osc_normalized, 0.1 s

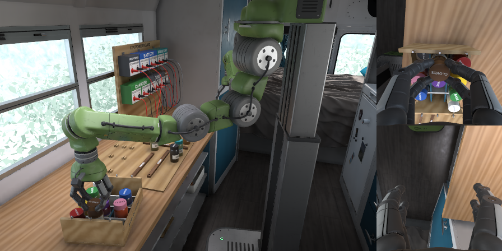R 151 -594 170, 0 0 -100, 100 2 0, 126, tips 18 -74 147, 18 74 147, -18 74 147, -18 -74 147. L 536 448 128, 0 0 -100, 100 7 0, 18, tips 19 17 146, 18 -17 146, -18 -17 145, -18 17 146. Base. Camera 169 1059 634, 13 -92 -37, -99 -14 0

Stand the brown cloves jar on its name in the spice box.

[0.000, 0.000, 0.000, 0.000, 0.000, 0.000, -1.00, 0.000, 0.000, 0.000, 0.000, 0.000, 0.000, 0.000, 0.000, 0.000, 0.000, 0.000, 0.000, -0.001, -0.001, -0.063, 0.000, 0.000, 0.000, 0.94, 0.000, 0.000, 0.000, 0.000, 0.000, 0.000, 0.000, 0.000, 0.000, 0.000, 0.000, 0.000, 0.000, 0.000, 0.000]
